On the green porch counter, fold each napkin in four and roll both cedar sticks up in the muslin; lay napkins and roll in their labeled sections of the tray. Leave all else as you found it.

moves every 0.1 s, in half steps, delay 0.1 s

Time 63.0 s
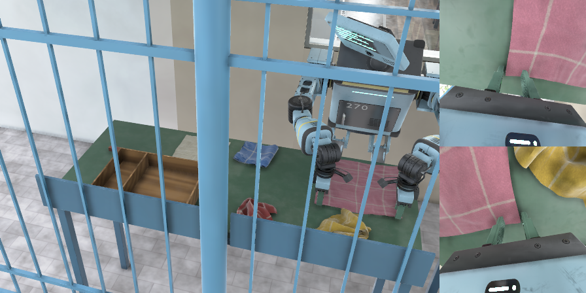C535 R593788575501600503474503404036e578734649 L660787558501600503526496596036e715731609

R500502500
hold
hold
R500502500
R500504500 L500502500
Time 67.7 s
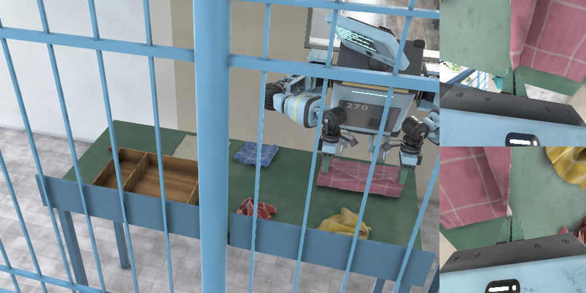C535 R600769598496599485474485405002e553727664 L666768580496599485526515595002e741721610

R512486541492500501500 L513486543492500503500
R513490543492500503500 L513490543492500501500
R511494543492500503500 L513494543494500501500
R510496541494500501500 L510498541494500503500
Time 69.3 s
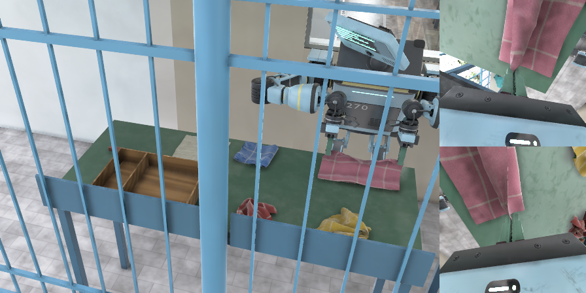C535 R607770624491595469475468409002e542726675 L673769607491595469525532591002e754719613

hold
hold
hold
R502504510496500501500 L503506508498500500500
R505510517 L505512517496500501500
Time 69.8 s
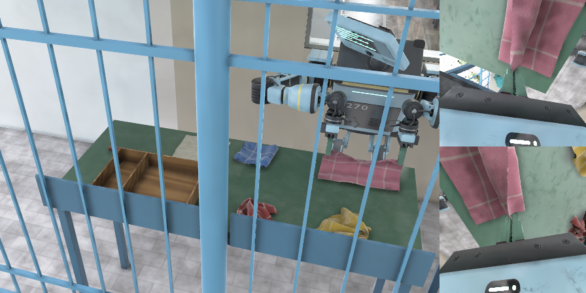C535 R607770624491595469475467409002e542726675 L673769607491595469525532591002e754719613

R505516521496500501500 L506516523494500501500
R505520521494500503500 L506518523494500501500
R506522523 L506520525496500501500
R506524525496500501500 L508524525496500501500
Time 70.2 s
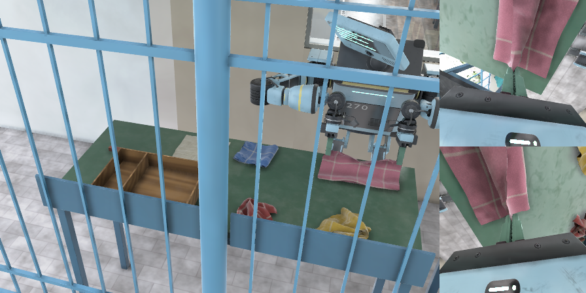C535 R608774628490593465475463410002e541728676 L675773612491593465525536590002e754721613

R504528526 L508528525
R504530526 L506530527
R506532523 L504530526
R505532521 L505532521
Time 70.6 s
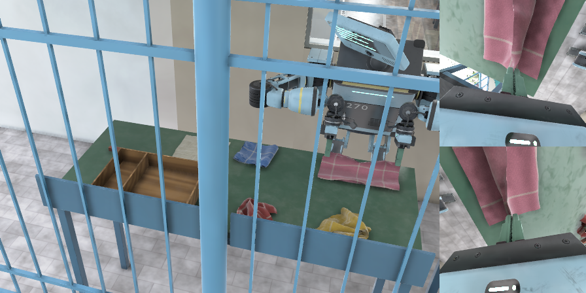C535 R609780634490593464475462411002e540731677 L676779618491593464525538589002e754724612

R503530518 L505530517
R502528514 L504528515
R502526512 L504526514
R504522512 L504522512
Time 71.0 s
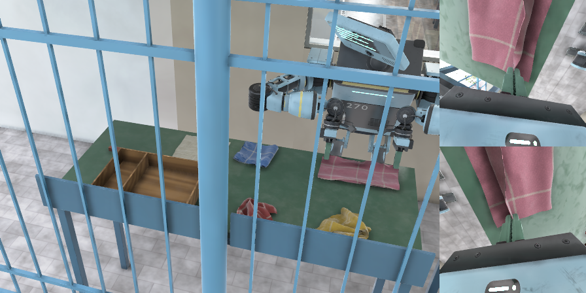C535 R609786638490593464475462411002e540735678 L677785622491593464525538589002e753728612

R503514508 L501514508
R500506502
hold
hold
R501494504500500500514 L503494504500500502514
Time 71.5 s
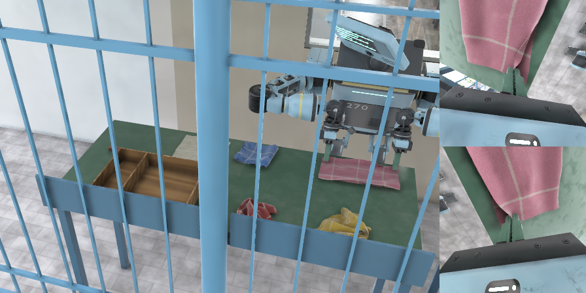C535 R610789639490593464475462411002e540737678 L677788623491593464525538589002e752730611

R501488508500500500521 L503488508500500502521
R504480510 L503480508500500500500e500482500
R503474508500500500508e501478496 L501474508e494476503
R501474504506500499500 L501474506506500497500
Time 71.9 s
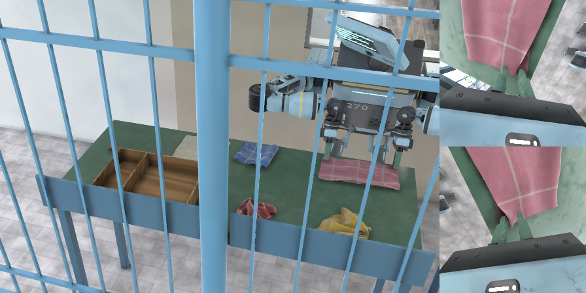C535 R610786640490593464475462411023e540736678 L678786624490593464525538589023e753728612

R500480502510500498500 L500480502510500496500
R500486500514500496500 L500486498514500496500
R500486498515500496500 L500486498515500496500
R499488496515500496500 L499488496515500496500
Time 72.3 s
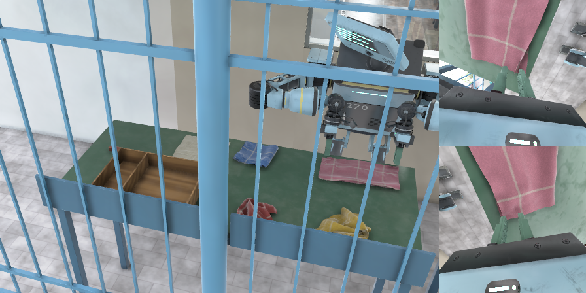C535 R610782641491595470475469408024e540732677 L678781625492595470525531591023e753725612

R499492494514500496500 L497492494514500496500
R499494492512500496500 L497494492514500498500
R498494490512500496500 L496494490512500498500
R496496488512500496500 L498496488510500496500
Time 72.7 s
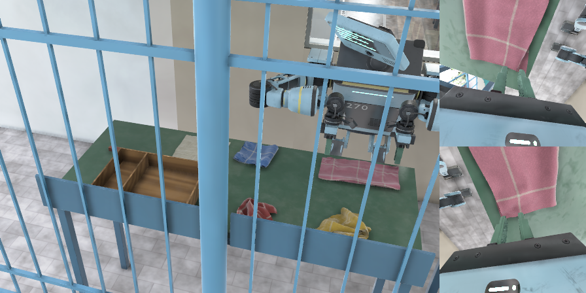C535 R610780640494598480474479406024e540731677 L677779624495598480526520594023e754724612

R496498488510500496500 L496500488510500496500
hold
R500500498 L500500498
hold
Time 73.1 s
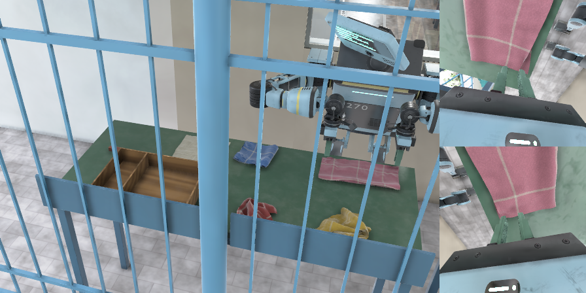C535 R609779638497599487474486405024e541731676 L677778622496599487526514596023e754725612

hold
L497506492508500499494
L496512486515500496487
L496514486517500493500
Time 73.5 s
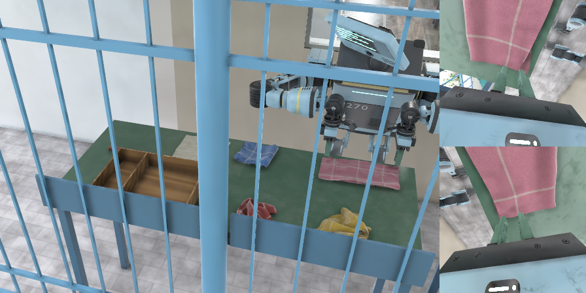C535 R610779638497599486474486405024e541731677 L677779621497599489526512596021e754725612

L496514490519500493490
L497516496521500495500
L500518498519500495500
L500522502514500496500
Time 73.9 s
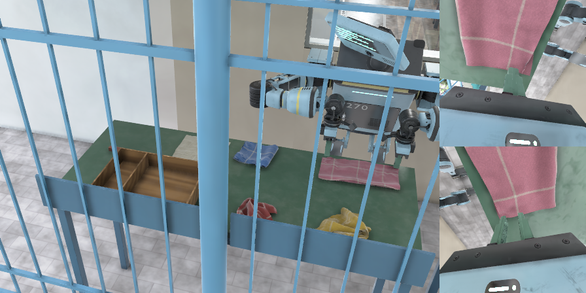C535 R609779638497599486474486405024e541731677 L676782619501600504526496596000e752728611

L501524506e496510499
L504520512e500504500
L504514515e504502501
L507508521500500500500
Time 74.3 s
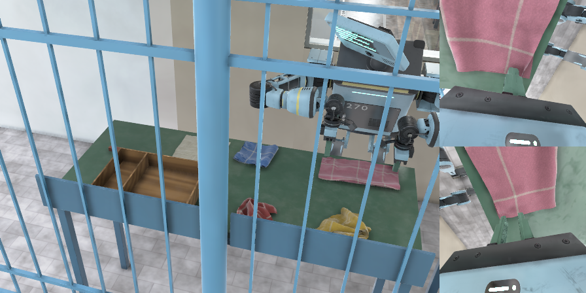C535 R609779638497599486474486405024e541732676 L676787620503599510526490596000e751730611

L508504525
L509502529
L509500529
R500500500 L509502529
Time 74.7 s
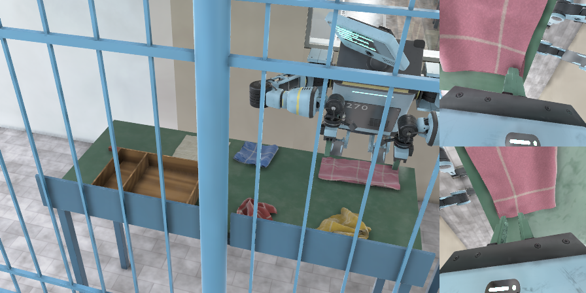C535 R609779638497599486474486405024e541731677 L678788625503599510526490596000e752731611

L506502527
L505500521
L504498515
L504492510
